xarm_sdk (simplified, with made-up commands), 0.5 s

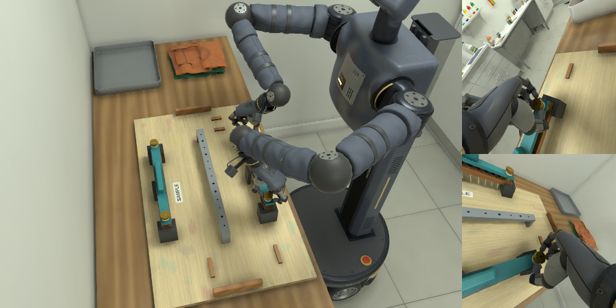R 421 -87 103, 1 0 -100, 71 -70 0, 17, tips 17 24 107, 17 70 108, 6 43 74, -10 40 64, -21 39 59. L 423 212 103, 0 0 -100, 74 -67 0, 18, tips 17 -24 107, 17 -69 108, 7 -44 73, -10 -40 63, -22 -40 57. Base. Camera 721 911 1143, -16 -65 -75, -97 23 1
right.set_servo_cartesian([420.8, -86.6, 102.8, 179.8, -0.3, 45.4])
right.set_gripper_position(152)
right.move_thumb(17.1, 24.2, 106.8)
right.move_index(17.1, 69.6, 107.9)
right.move_middle(6.3, 43.2, 74.0)
right.move_ring(-9.6, 39.7, 64.5)
right.move_little(-21.4, 38.9, 58.7)
left.set_servo_cartesian([422.6, 211.8, 102.6, 179.9, -0.2, 48.0])
left.set_gripper_position(156)
left.move_thumb(17.4, -24.0, 106.7)
left.move_index(17.4, -69.3, 108.2)
left.move_middle(6.5, -43.9, 73.3)
left.move_ring(-9.8, -40.0, 62.7)
left.move_little(-21.8, -39.7, 57.3)
base.move(0.0, 0.0, 0.0)

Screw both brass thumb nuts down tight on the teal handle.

right.set_servo_cartesian([423.2, -86.6, 102.7, 180.1, -0.2, 98.0])
right.set_gripper_position(156)
right.move_thumb(17.2, 23.8, 106.6)
right.move_index(17.3, 70.1, 108.0)
right.move_middle(6.3, 43.2, 73.8)
right.move_ring(-9.7, 39.7, 66.2)
right.move_little(-21.4, 39.0, 59.1)
left.set_servo_cartesian([424.0, 210.4, 102.6, 180.0, 0.1, 100.8])
left.set_gripper_position(158)
left.move_thumb(17.3, -23.6, 105.9)
left.move_middle(6.5, -44.0, 73.6)
left.move_ring(-9.9, -40.2, 65.7)
left.move_little(-20.9, -38.8, 59.7)
